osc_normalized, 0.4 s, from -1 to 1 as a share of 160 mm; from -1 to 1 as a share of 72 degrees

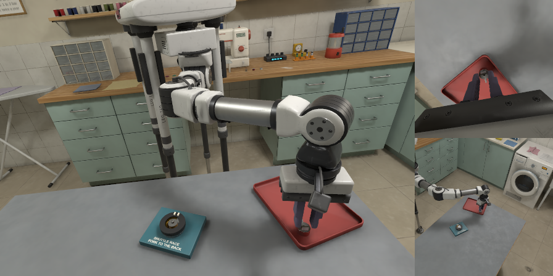R 886 -50 893, 0 -2 -100, -54 -84 2, 20. Camera 1094 -327 1275, -81 32 -49, 42 90 -10

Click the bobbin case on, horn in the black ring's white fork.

[0.002, -0.001, -0.054, 0.000, 0.000, 0.000, 1.00]
